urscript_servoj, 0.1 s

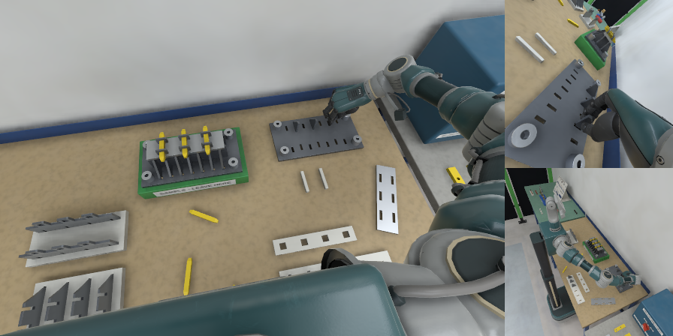R joints 59 57 -83 54 135 -65 -118, 549 -363 51, 20 8 -98, 0 100 8, 1, tips 15 38 125, 25 53 126, 6 54 125, -10 43 56, -22 42 51. Torso joints 826. Base. Head -10 64. Camera 115 -17 676, 43 -7 -90, -17 -98 0
servoj([1.0272, 0.9964, -1.4400, 0.9383, 2.3628, -1.1375, -2.0661])
rq_move(252)
set_thumb([0.015, 0.038, 0.125])
set_index([0.025, 0.053, 0.126])
set_middle([0.006, 0.054, 0.125])
set_ring([-0.010, 0.043, 0.056])
set_little([-0.022, 0.042, 0.051])
set_torso([0.826])
set_base([0.000, 0.000, 0.0000])
set_head([-0.1744, 1.1162])

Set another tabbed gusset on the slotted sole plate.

servoj([1.0173, 0.9958, -1.4352, 0.9402, 2.3672, -1.1274, -2.0763])
rq_move(255)
set_thumb([0.018, 0.055, 0.119])
set_index([0.021, 0.045, 0.123])
set_middle([0.006, 0.047, 0.122])
set_ring([-0.011, 0.042, 0.056])
set_base([0.000, 0.000, 0.0001])
set_head([-0.1741, 1.1136])
